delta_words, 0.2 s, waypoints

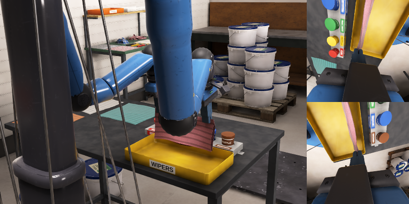R 175 459 1263, 11 98 14, 59 -18 79, 2. L 16 459 1381, 11 98 14, -59 18 -79, 2. Base. Camera 1485, -1 30 96, 100 3 0

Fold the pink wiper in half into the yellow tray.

R right 15 down 23 away 15 tipnear 1 close 2 L right 15 down 23 away 17 tipaway 0 close 1 B500500500
